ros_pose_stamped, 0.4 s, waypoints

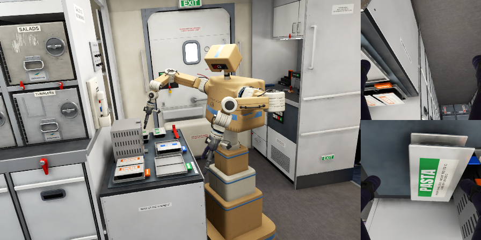R 499 -395 138, 35 -12 -93, 31 95 0, 103, tips 0 -60 146, 0 59 147. L 446 422 152, 37 -17 -91, 42 91 0, 126, tips 0 75 146, 0 -74 147. Base. Camera 947 1373 713, -37 -88 -30, -91 41 -8
right_pose: {position: {x: 0.4992, y: -0.3953, z: 0.1383}, orientation: {x: 0.154, y: 0.970, z: -0.031, w: 0.185}}
right_gripper: {position: 0.1027}
right_thumb: {thumb_x: 0.0000, thumb_y: -0.0602, thumb_z: 0.1462}
right_index: {index_x: 0.0000, index_y: 0.0591, index_z: 0.1470}
left_pose: {position: {x: 0.4457, y: 0.4221, z: 0.1525}, orientation: {x: 0.211, y: 0.955, z: -0.044, w: 0.204}}
left_gripper: {position: 0.1261}
left_thumb: {thumb_x: 0.0000, thumb_y: 0.0746, thumb_z: 0.1460}
left_index: {index_x: 0.0000, index_y: -0.0741, index_z: 0.1465}
base: {forward: 0.0000, left: 0.0000, turn_left: 0.000}

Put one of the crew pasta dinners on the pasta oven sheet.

right_pose: {position: {x: 0.5407, y: -0.3856, z: 0.1303}, orientation: {x: 0.154, y: 0.970, z: -0.031, w: 0.185}}
right_gripper: {position: 0.1032}
right_thumb: {thumb_x: 0.0000, thumb_y: -0.0603, thumb_z: 0.1461}
right_index: {index_x: 0.0000, index_y: 0.0595, index_z: 0.1469}
left_pose: {position: {x: 0.4458, y: 0.4221, z: 0.1524}, orientation: {x: 0.210, y: 0.955, z: -0.045, w: 0.203}}
base: {forward: 0.0000, left: -0.0001, turn_left: 0.000}
